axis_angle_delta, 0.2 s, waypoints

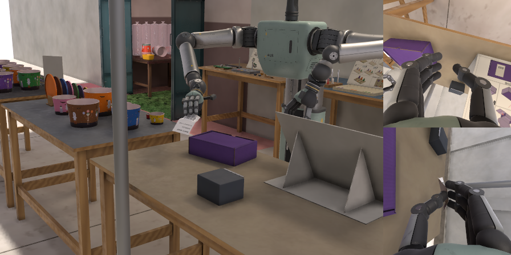R 704 -36 192, 75 58 -32, 34 7 94, 0, tips 0 -7 144, 23 6 146, 0 7 147, -23 4 145. L 440 294 171, 37 -26 -89, 9 97 -24, 22, tips 0 21 145, 23 -19 146, 0 -19 146, -23 -19 146. Base. Camera 2026 1293 625, -68 -69 -25, -71 70 1

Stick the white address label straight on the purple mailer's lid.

right position: 0.0 0.0 0.0; rotation: -0.82 0.21 -0.54 0.1; thumb: 0.0 0.3 -0.1; index: 0.0 -0.1 -0.1; middle: 0.0 -0.7 -0.3; ring: 0.0 0.0 0.0
left position: 0.0 0.0 0.0; gripper: 2.2; thumb: 0.0 0.0 0.0; index: 0.0 0.0 0.0; middle: 0.0 0.0 0.0; ring: 0.0 0.0 0.0
base: -3.4 -1.0 -5.1
